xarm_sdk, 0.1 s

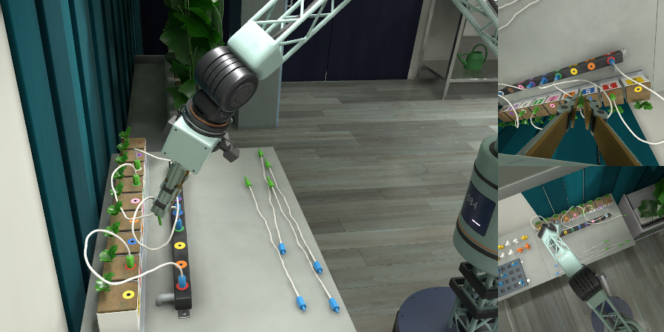R 1029 163 1000, 36 -24 -90, 45 89 -6, 14. Base. Camera 1007 1041 1583, -16 -86 -49, -99 16 4
arm.set_servo_cartesian([1028.9, 162.7, 1000.4, -176.2, 25.4, 154.8])
arm.set_gripper_position(69)
base.move(0.0, 0.0, 0.0)

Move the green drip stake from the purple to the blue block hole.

arm.set_servo_cartesian([1075.0, 166.0, 983.6, -179.6, 29.7, 151.0])
arm.set_gripper_position(0)
